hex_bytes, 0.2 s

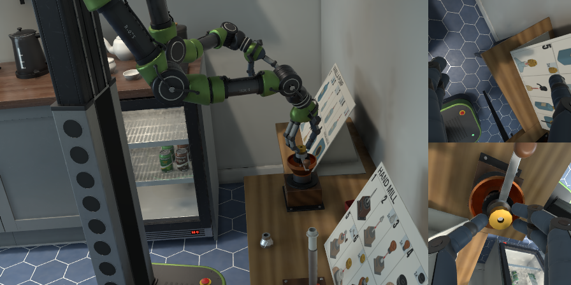R 197 779 1446, -10 99 -4, -90 -11 -42, 31, tips 0 -24 146, 12 23 146, -12 24 146. L 142 746 2017, 41 91 10, 79 -30 -54, 126, tips 0 75 145, 12 -74 147, -12 -74 147. Base. Camera 974, -5 45 89, 99 10 0

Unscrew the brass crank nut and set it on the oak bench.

7FE7FB7FA80382E757D138008248008007E88008007E8800800800800800800800000800800800800800800800800800800800800
